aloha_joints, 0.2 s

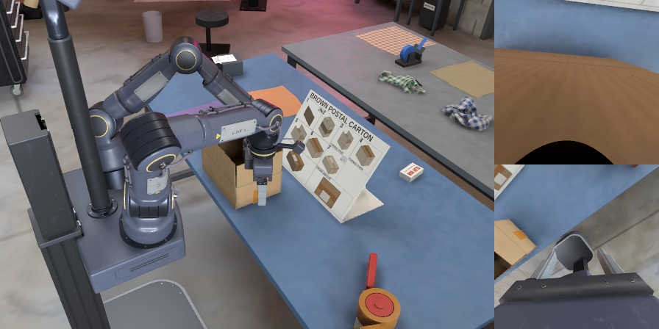R joints -68 -13 -64 113 -33 76 45, 329 -314 303, 0 0 -100, -53 -85 0, 80. L joints -30 63 -14 82 -9 44 29, 511 9 63, 0 0 -100, -1 -100 0, 67. Torso joints 564. Base. Camera -169 -1072 1083, 41 68 -61, 86 -51 1
[-0.515, 1.094, -0.239, 1.433, -0.162, 0.772, 0.499, 0.61, -1.179, -0.235, -1.120, 1.978, -0.578, 1.332, 0.793, 0.73, 0.564, 0.000, 0.000, 0.000]

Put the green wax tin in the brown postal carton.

[-0.502, 1.139, -0.239, 1.428, -0.163, 0.727, 0.500, 0.57, -1.179, -0.236, -1.120, 1.979, -0.578, 1.332, 0.793, 0.73, 0.564, 0.000, 0.000, 0.000]
